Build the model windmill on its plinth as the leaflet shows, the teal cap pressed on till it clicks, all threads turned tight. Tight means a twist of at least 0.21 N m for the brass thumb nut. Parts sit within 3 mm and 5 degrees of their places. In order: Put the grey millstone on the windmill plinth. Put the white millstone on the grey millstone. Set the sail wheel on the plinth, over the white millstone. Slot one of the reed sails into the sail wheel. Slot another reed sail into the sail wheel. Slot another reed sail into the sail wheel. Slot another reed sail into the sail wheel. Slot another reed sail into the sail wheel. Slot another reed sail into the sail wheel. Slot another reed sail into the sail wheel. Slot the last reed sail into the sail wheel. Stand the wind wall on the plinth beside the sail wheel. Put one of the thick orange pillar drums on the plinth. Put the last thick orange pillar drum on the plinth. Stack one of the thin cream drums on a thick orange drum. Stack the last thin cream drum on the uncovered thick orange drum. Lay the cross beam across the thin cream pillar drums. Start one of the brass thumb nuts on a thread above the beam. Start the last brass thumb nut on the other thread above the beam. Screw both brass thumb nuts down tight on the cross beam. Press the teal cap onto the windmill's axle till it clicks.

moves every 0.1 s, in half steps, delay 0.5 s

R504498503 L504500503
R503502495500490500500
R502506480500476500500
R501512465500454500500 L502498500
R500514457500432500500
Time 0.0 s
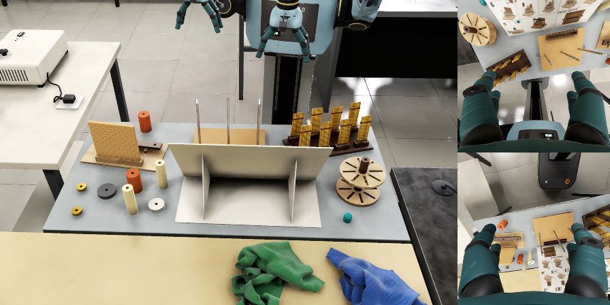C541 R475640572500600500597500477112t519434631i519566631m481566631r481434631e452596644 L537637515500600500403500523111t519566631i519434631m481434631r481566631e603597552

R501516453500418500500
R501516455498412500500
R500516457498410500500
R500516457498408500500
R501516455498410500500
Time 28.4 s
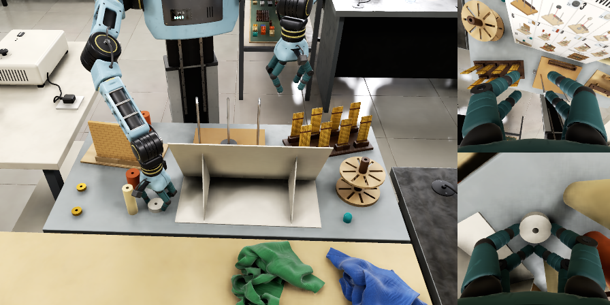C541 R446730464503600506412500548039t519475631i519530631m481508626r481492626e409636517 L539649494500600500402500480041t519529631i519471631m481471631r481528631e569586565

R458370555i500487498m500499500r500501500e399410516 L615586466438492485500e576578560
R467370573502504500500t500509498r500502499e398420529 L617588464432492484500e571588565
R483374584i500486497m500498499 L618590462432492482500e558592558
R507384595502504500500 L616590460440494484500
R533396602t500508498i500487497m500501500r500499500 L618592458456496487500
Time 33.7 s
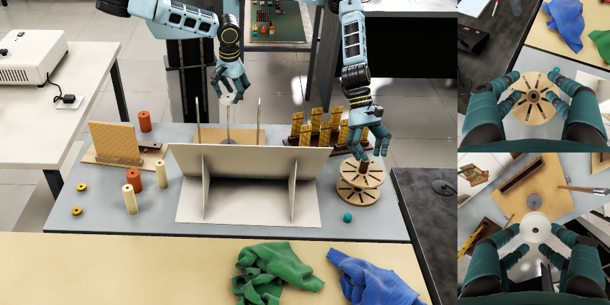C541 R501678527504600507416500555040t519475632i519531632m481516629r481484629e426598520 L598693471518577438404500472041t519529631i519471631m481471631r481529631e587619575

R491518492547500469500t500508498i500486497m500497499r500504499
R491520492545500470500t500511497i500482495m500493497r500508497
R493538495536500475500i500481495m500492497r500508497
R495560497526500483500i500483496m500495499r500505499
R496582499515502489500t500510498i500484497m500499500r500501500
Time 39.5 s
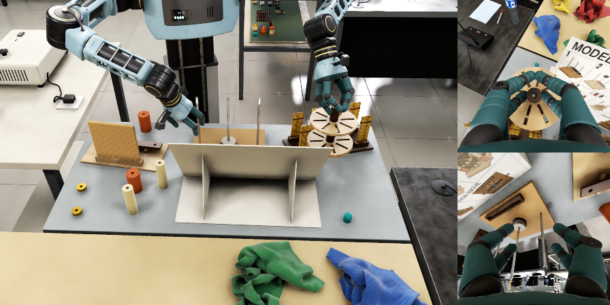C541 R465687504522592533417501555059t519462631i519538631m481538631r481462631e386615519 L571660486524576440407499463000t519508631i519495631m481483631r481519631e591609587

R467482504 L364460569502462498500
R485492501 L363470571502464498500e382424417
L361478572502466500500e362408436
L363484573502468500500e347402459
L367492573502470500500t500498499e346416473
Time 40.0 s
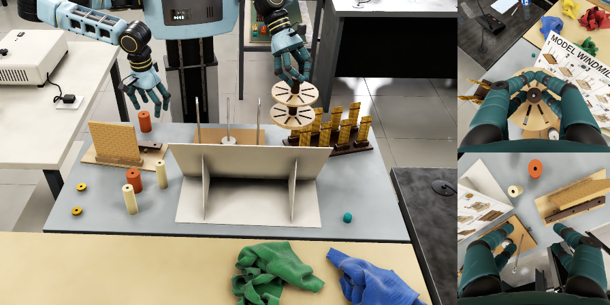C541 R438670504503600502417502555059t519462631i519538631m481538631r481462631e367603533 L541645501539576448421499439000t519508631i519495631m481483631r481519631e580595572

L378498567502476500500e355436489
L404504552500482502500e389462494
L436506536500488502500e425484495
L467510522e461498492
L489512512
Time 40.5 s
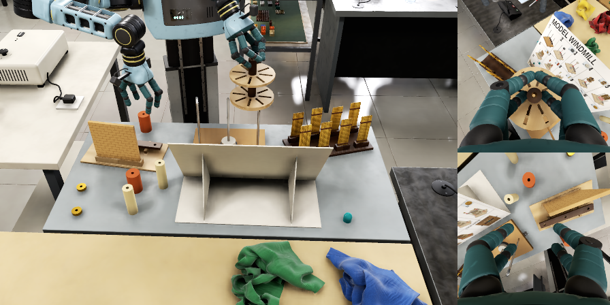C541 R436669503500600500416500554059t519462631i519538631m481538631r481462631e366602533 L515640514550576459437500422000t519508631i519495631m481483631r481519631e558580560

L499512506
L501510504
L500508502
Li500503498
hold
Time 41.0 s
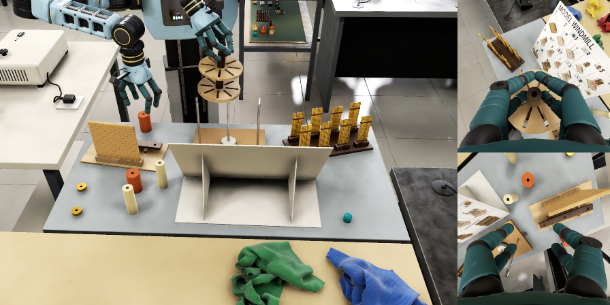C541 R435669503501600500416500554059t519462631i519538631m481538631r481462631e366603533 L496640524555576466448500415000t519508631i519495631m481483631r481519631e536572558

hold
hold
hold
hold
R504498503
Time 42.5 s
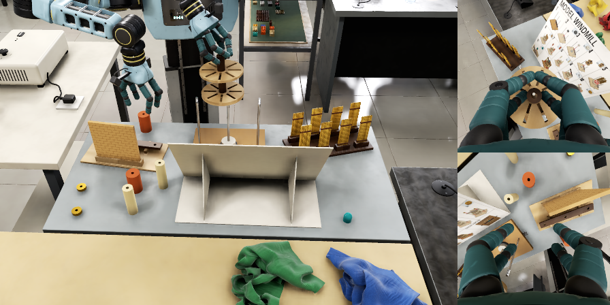C541 R436669503500600500416500554059t519462631i519538631m481538631r481462631e366603533 L495643524555576466448500415000t519508631i519495630m481483631r481519631e535572557

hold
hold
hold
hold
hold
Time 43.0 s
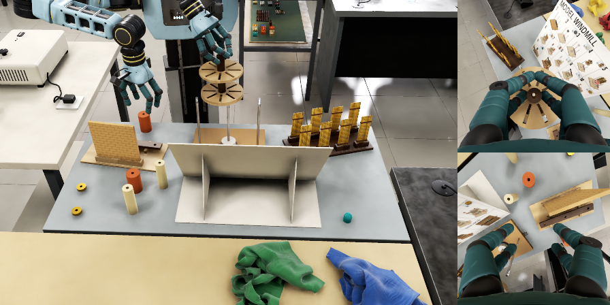C541 R436669503501600500416500554059t519462631i519538631m481538631r481462631e366603533 L495643524555576466448500415000t519508631i519495630m481483631r481519631e535572557

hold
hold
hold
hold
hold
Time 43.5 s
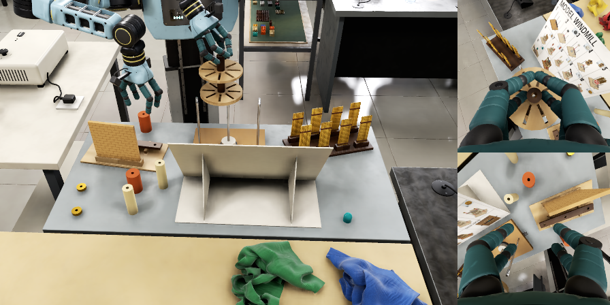C541 R436669503501600500416500554059t519462631i519538631m481538631r481462631e366603533 L495643524555576466448500415000t519508631i519495630m481483631r481519631e535572557

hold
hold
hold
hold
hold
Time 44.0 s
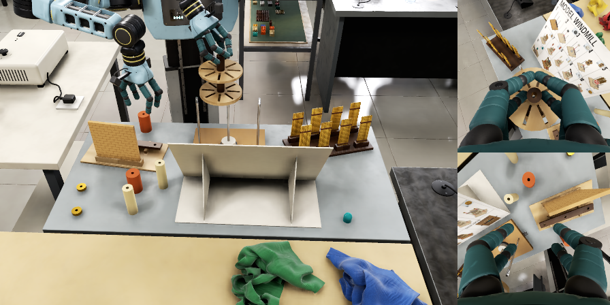C541 R436669503501600500416500554059t519462631i519538631m481538631r481462631e366603533 L495643524555576466448500415000t519508631i519495630m481483631r481519631e535572557

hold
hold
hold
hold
L512500500499496496500
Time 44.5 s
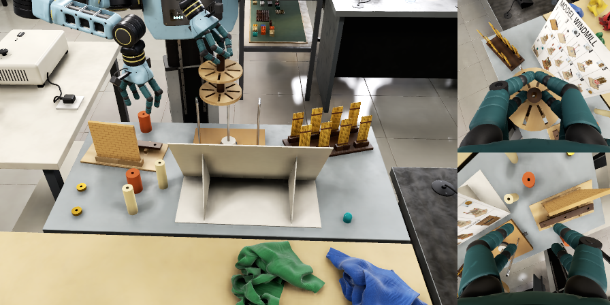C541 R436669503501600500416500554059t519462631i519538631m481538631r481462631e366603533 L495643524555576466448500415000t519508631i519495630m481483631r481519631e535572557

L521502498496494491500
L525504495494492489500
L525504495494492489500
L517504497496494491500
L510506500
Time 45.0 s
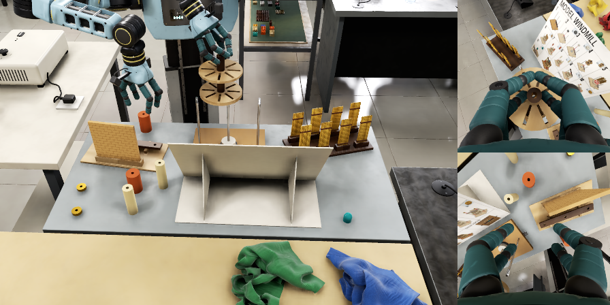C541 R436669503501600500416500554059t519462631i519538631m481538631r481462631e366603533 L495643524555576466448500415000t519508631i519495630m481483631r481519631e535572557

L504508503
L502510502
L502516502
L502524502
L501536504
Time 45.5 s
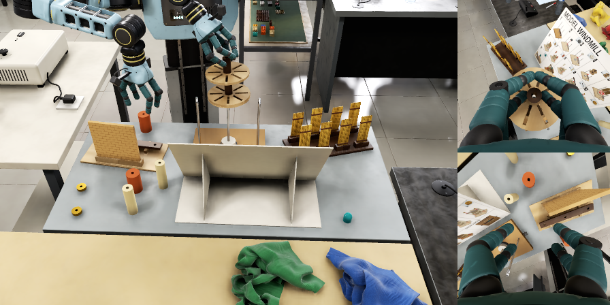C541 R436669503500600500416500554059t519462631i519538631m481538631r481462631e366603533 L500644523562571467453501412000t519508631i519495630m481483631r481519631e533573556

L501548504
L501568504
L502586502
L502598502
L502602502
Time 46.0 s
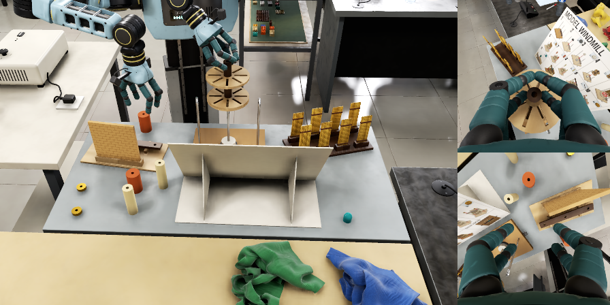C541 R436669503501600500416500554059t519462631i519538631m481538631r481462631e366603533 L500647522563570467453501412000t519508631i519495630m481483631r481519631e532574555

L501604504
L501602504
L501590504
L501576504
L501556504e493546482
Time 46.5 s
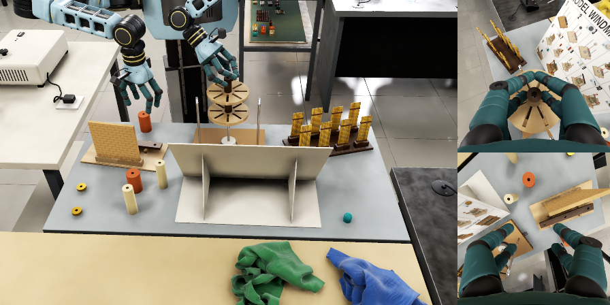C541 R436669503500600500416500554059t519462631i519538631m481538631r481462631e366603533 L500662522563570467453501412000t519508630i519495630m481483631r481519631e528580550

L501538504e503540484
L502520502e508528489
L502508502
hold
hold
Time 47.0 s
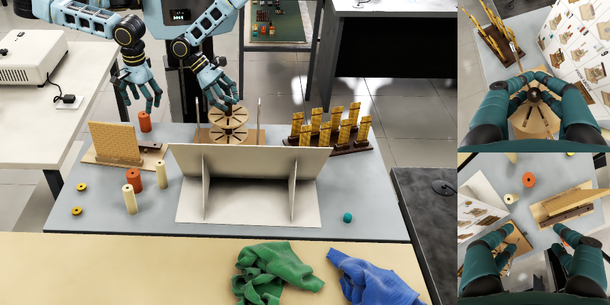C541 R436669503500600500416500554059t519462631i519538631m481538631r481462631e366602533 L500684522563570467453501412000t519508630i519495630m481483631r481519631e521592543

hold
Li500504498
hold
hold
hold
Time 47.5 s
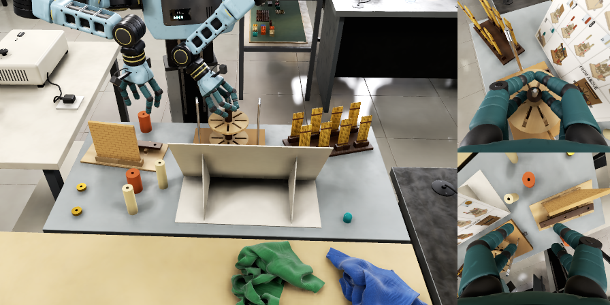C541 R436669503501600500416500554059t519462631i519538631m481538631r481462631e366602533 L500689523563570467453501412000t519508630i519495630m481484631r481519631e521598541

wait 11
Lt500499499
hold
hold
Li500503499
hold
hold
hold
hold
hold
Lt500498500
Li500504499
hold
Lt500498499
Li500503498
Lt500503500i500497500m500501500r500498500
L502498502t500512501i500486501m500495500r500503500
Lt500518500i500479500m500491500r500507500
L502496502t500515500i500481500m500491500r500507500
L502494502
L504492503500498502500i500495500m500497500
L518484504501494504500
L538474502504488511500t500499500
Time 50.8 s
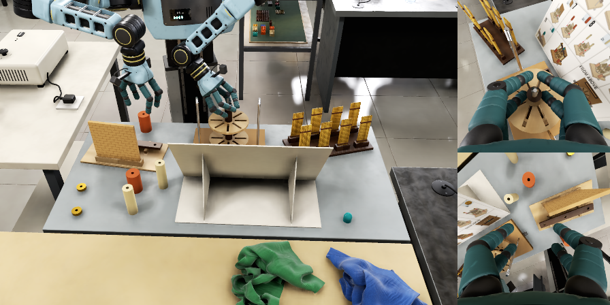C541 R436669503501600500416500554059t519462631i519538631m481538631r481462631e366602533 L500689523563571467453501412011t519516631i519489631m481481631r481520631e522598541

L575470501511476525500
L609474497515464538500
L631490496516452552500
L639508497515444560500e709520587
R503498505 L638524505511440566500e714566614
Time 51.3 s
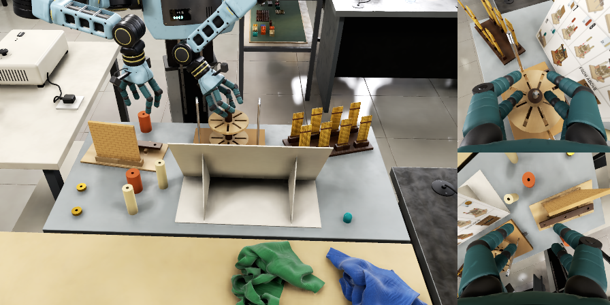C541 R435669503501600500416500554059t519462631i519538631m481538631r481462631e366602533 L501687523562572468454500411037t519527631i519474631m481474631r481526631e523597542

L638536515505440564500e698600642
L635540531500446559500e663606663
L622540545496452550500e621594671
Re507490497 L592532549495466534500e573572643
L561524541496478520500
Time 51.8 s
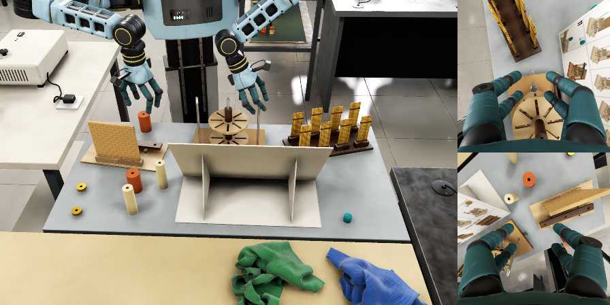C541 R436669503501600500416500554059t519462631i519538631m481538631r481462631e366603533 L528685522535593496488500401036t519526631i519474631m481474631r481526631e566595556

L532516525
R496502499 L512512511
L503506505500498500500
L500502502
hold
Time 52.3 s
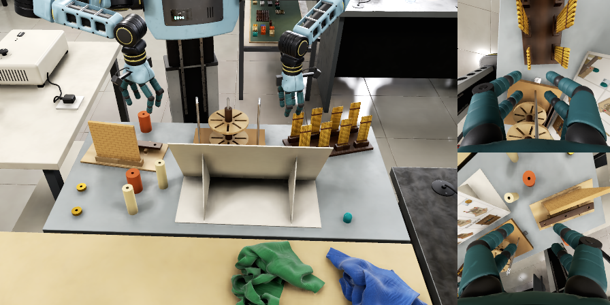C541 R436668504500600500416500554059t519462631i519538631m481538631r481462631e366602533 L550693530501600500520500402036t519526631i519474631m481474631r481526631e592614589

hold
hold
hold
L500500500
hold
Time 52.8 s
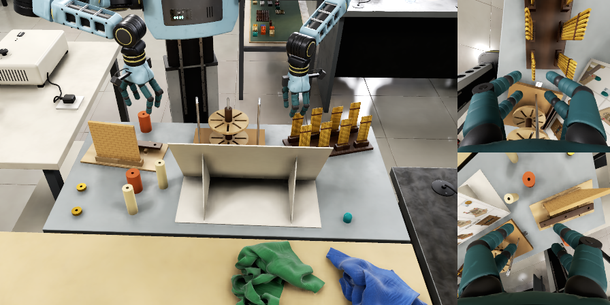C541 R436669503500600500416500554059t519462631i519538631m481538631r481462631e366601533 L552695531500600500522500402036t519526631i519474631m481474631r481526631e593615591

hold
hold
L498516502t500495500i500505500m500505500r500495500
L498532502
L498542502t500495500i500505500r500495500
L498538500t500495500i500505500m500504500r500495500
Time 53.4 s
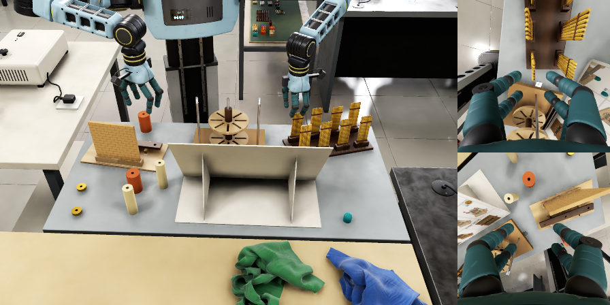C541 R436669504500600500416500554059t519462631i519538631m481538631r481462631e366601533 L552695531500600500522500402036t519526631i519474631m481474631r481526631e593615591

L498526502t500496500i500505500m500504500r500495500
Lt500495500i500505500m500504500r500495500
Lt500495500i500505500m500504500r500495500
Lt500496500i500505500m500504500r500495500
Lt500495500i500505500m500504500r500495500
Lt500495500i500505500m500504500r500495500
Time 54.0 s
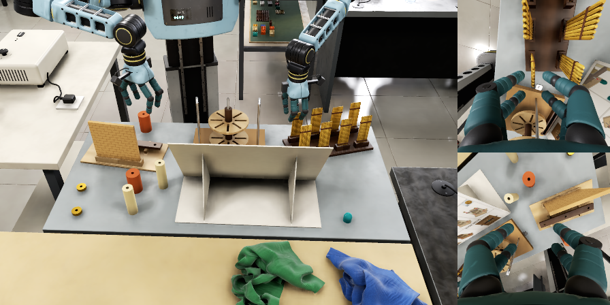C541 R436669503500600500416500554059t519462631i519538631m481538631r481462631e366601533 L552701531500600500522500402025t519520631i519479631m481479631r481521631e592616589

Lt500495500i500505500m500504500r500495500
Lt500495500i500505500m500504500r500495500
Lt500497500i500503500m500502500r500495500
Lt500501500i500500499m500498500r500495500
Lt500495498i500509497m500506498r500494498
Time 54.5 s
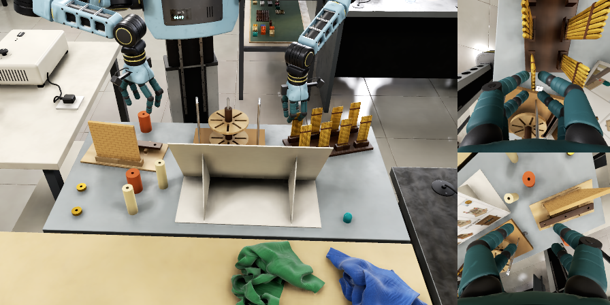C541 R436669504500600500416500554059t519462631i519538631m481538631r481462631e366601533 L552703531500600500522500402010t519513631i519486631m481484631r481513631e592617588

Lt500486493i500521489m500519491r500483490
Lt500479488i500531481m500530483r500474482
Lt500478487i500533478m500529481r500473480
hold
hold
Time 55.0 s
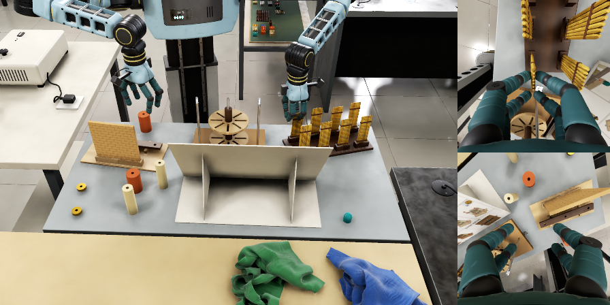C541 R436669504500600500416500554059t519462631i519538631m481538631r481462631e366601533 L552703531500600500522500402003t519509632i519489632m481488631r481506631e592617588

L500476502
L498450502
L481418504
L460398508
L425392516
L396398520e481454453
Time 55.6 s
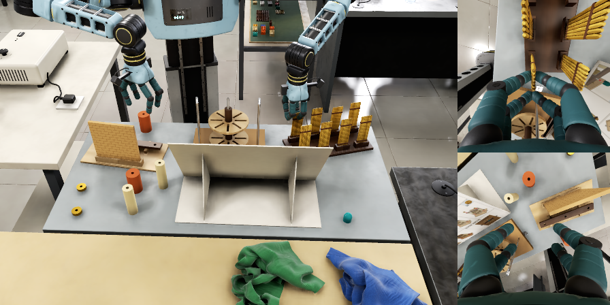C541 R436669504500600500416500554059t519462631i519538631m481538631r481462631e366601533 L552703531500600500522500402000t519507630i519491631m481493629r481503629e592617588

L371412521502504500500
L359424521502508500500
L352436517502520500500
L346446514502530502500e422446389
L344454505502538502500
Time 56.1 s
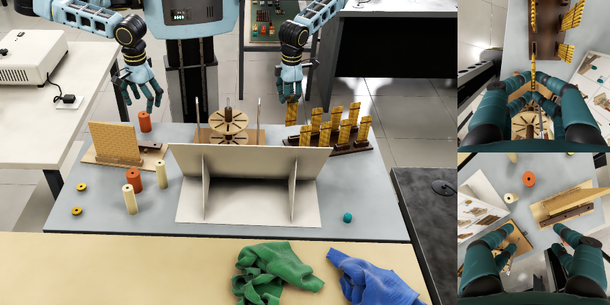C541 R436669504500600500416500554059t519462631i519538631m481538631r481462631e366601533 L544684533500600499522499403000t519507630i519491631m481493629r481503629e592613590

L344462493502538502500
L353470473502528502500
L366478455
L400486447499506504500
L436494451
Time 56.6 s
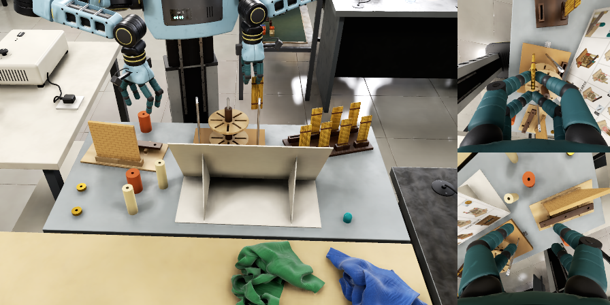C541 R436669503500600500416500554059t519462631i519538631m481538631r481462631e366601533 L513669535501600500510500400000t519507630i519491631m481493629r481503629e582602571

L470504467
L489512485
L498516498
L500516502
L502514502
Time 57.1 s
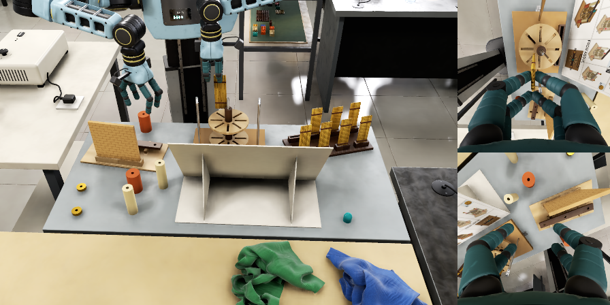C541 R436669503500600500416500554059t519462631i519538631m481538631r481462631e366601533 L486664527501600501495501400000t519507630i519491631m481493629r481503629e559596551

L502512502
L502508502
L502506502
L501506504
hold
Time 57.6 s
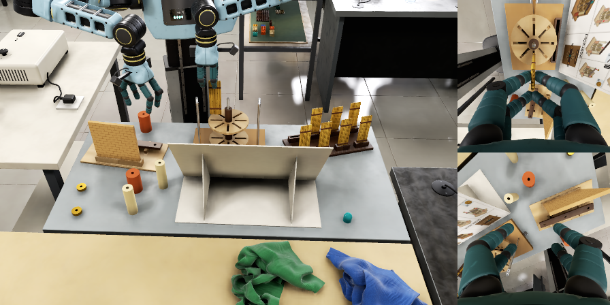C541 R436669504500600500416500554059t519462631i519538631m481538631r481462631e366601533 L483667524500600500494500400000t519507630i519491631m481493629r481503629e555598548

hold
hold
hold
hold
hold
